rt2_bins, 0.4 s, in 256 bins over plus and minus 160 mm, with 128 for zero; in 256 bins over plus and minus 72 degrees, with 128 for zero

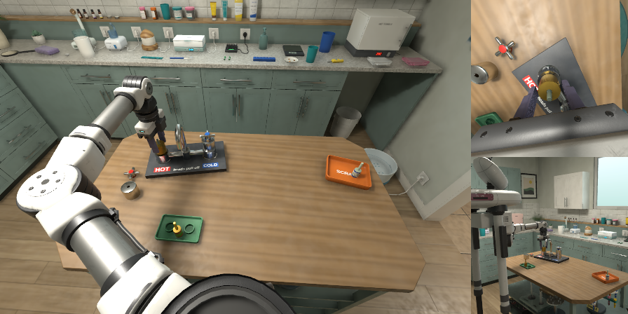R 834 229 947, 1 -1 -100, 96 -27 1, 48. Base. Head -4 46. Camera 251 -6 1459, 70 -5 -72, -8 -100 0

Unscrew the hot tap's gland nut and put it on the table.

0 128 128 128 128 128 128 189 128 128 128 128 128
